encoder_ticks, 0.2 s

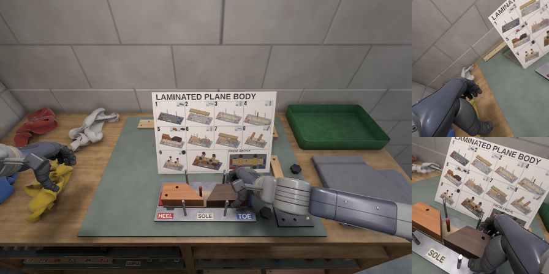R joints 58 71 -115 121 27 -51 88, 415 -82 81, -2 37 -93, 100 5 0, 68, tips 15 5 124, 21 88 126, 4 88 125, -13 88 122, -27 88 110. L joints 100 104 -96 118 85 -43 24, 402 378 204, 0 1 -100, -100 0 0, 66, tips 15 -6 124, 20 -87 125, 4 -88 125, -13 -88 122, -28 -90 109. Torso joints 641. Base. Head 0 46. Camera 113 1 643, 69 0 -72, 0 -100 0
2710,2852,744,3421,2351,1468,3055,68,15,5,124,21,88,126,4,88,125,-13,88,122,-27,88,110,3185,3229,958,3391,3015,1553,2318,66,15,-6,124,20,-87,125,4,-88,125,-13,-88,122,-28,-90,109,641,0,0,2048,2047,2571

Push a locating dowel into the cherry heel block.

2704,2878,776,3441,2391,1449,3050,67,15,5,124,21,88,126,4,88,125,-13,88,122,-28,89,109,3185,3229,958,3391,3015,1553,2318,66,15,-6,124,20,-88,125,4,-88,125,-13,-89,122,-28,-90,109,641,0,0,2048,2047,2571
